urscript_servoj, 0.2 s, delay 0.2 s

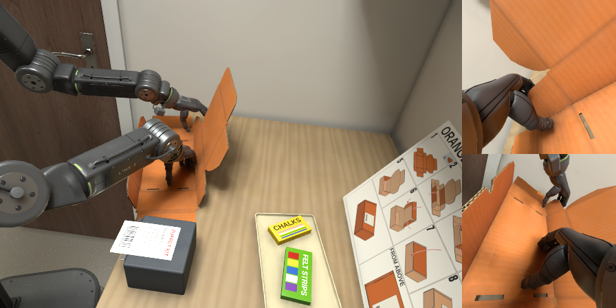R joints 35 11 -54 70 47 -50 -23, 524 31 864, 1 1 -100, 50 86 2, 70, tips 13 -2 105, 18 81 106, 3 80 106, -11 81 102, -23 82 89. L joints 16 16 -16 78 -1 -40 25, 607 237 875, 27 3 -96, -96 -7 -27, 50, tips 13 -8 105, 17 -71 105, 3 -71 105, -11 -71 102, -23 -73 91. Torso joints 863. Base. Camera 482 -645 1442, 21 77 -60, 97 -21 7
servoj([0.6179, 0.1887, -0.9362, 1.2139, 0.8269, -0.8697, -0.3950]) # right
rq_move(35) # right
set_thumb([0.013, -0.002, 0.105]) # right
set_index([0.018, 0.081, 0.106]) # right
set_middle([0.003, 0.080, 0.106]) # right
set_ring([-0.011, 0.081, 0.102]) # right
set_little([-0.023, 0.082, 0.089]) # right
servoj([0.2852, 0.2864, -0.2877, 1.3589, -0.0094, -0.6964, 0.4442]) # left
rq_move(97) # left
set_thumb([0.013, -0.008, 0.105]) # left
set_index([0.017, -0.071, 0.105]) # left
set_middle([0.003, -0.071, 0.105]) # left
set_ring([-0.011, -0.071, 0.102]) # left
set_little([-0.023, -0.073, 0.091]) # left
set_torso([0.863])
set_base([0.000, 0.000, 0.0000])

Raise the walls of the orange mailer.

servoj([0.6254, 0.1723, -0.9411, 1.1666, 0.8300, -0.8652, -0.4087]) # right
rq_move(34) # right
set_thumb([0.012, 0.002, 0.106]) # right
set_index([0.018, 0.079, 0.106]) # right
set_middle([0.002, 0.082, 0.106]) # right
servoj([0.2646, 0.2932, -0.2888, 1.3612, -0.0047, -0.6754, 0.4417]) # left
rq_move(96) # left
set_middle([0.003, -0.070, 0.105]) # left
set_ring([-0.011, -0.072, 0.102]) # left
set_torso([0.862])
